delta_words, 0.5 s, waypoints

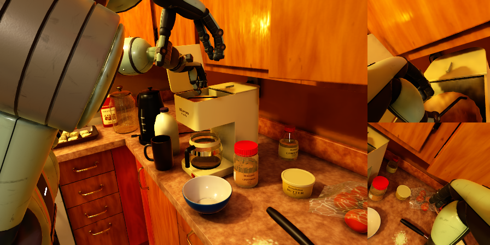R 5 40 508, 0 100 0, 92 0 39, 96, tips 15 -12 123, 21 106 124, 4 106 125, -13 107 122. L 51 185 912, 31 93 21, -44 34 -83, 28, tips 15 -26 124, 21 -68 125, 4 -69 125, -12 -69 122. Camera 547, -3 33 94, 100 8 0

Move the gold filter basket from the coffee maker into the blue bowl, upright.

R left 1 tipaway 0 L right 1 down 3 tipaway 0 open 1t500500500i500500500m500501500r500500500
